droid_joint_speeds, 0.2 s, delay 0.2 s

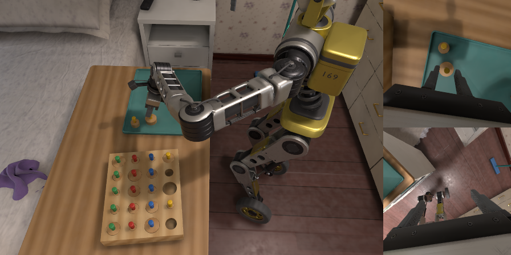R joints -26 132 31 115 124 -74 40, 379 -270 250, 0 0 -100, 0 -100 0, 110. L joints 89 61 -102 103 -112 72 -107, 490 324 79, 28 13 -95, 42 -91 0, 36. Torso joints 415. Base. Camera 13 878 923, 28 -53 -80, -89 -46 -1

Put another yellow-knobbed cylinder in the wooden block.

[0.00, 0.00, 0.00, 0.01, 0.00, 0.00, 0.00, 0.00, -0.19, -0.08, -0.05, -0.09, -0.15, -0.18, 0.08, 0.67, 0.001, 0.000, 0.000, 0.00]
